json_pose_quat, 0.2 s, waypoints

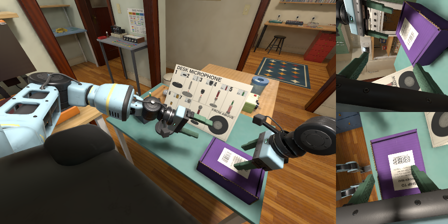R 487 -12 966, 0 43 -90, 100 1 0, 78. L 487 147 992, 39 -86 -33, 1 36 -93, 96. Base. Head 37 42. Camera 149 50 1379, 59 45 -67, 61 -80 0
{"right": {"position": [0.487, -0.012, 0.966], "rotation": [0.156, -0.687, -0.692, -0.157], "gripper": 0.078}, "left": {"position": [0.487, 0.147, 0.992], "rotation": [0.170, -0.108, 0.807, -0.555], "gripper": 0.096}, "base": [0.000, 0.000, 0.000], "head": [0.651, 0.736]}

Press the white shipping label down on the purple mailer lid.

{"right": {"position": [0.475, -0.046, 0.996], "rotation": [0.152, -0.687, -0.693, -0.155], "gripper": 0.110}, "left": {"position": [0.481, 0.155, 1.002], "rotation": [0.169, -0.107, 0.805, -0.558], "gripper": 0.110}, "head": [0.648, 0.736]}
